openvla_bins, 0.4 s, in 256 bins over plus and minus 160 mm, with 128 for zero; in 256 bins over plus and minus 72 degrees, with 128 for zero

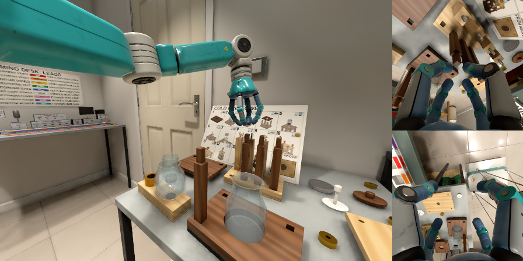R 397 -56 -97, 0 98 18, -100 0 0, 78, tips 0 -46 123, 45 0 123, 0 46 123, -46 0 123. L 155 -28 402, 12 99 0, 60 -7 80, 25, tips 0 19 123, 19 0 123, 0 -19 123, -19 0 123. Base. Head 35 10. Camera 257, 0 -98 -18

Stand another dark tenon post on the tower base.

128 128 128 128 128 128 158 128 128 128 128 128 128 128 128 128 128 128 128 128 131 128 128 128 128 50 128 128 128 128 128 128 128 128 128 128 128 128 128 128 128 128 128
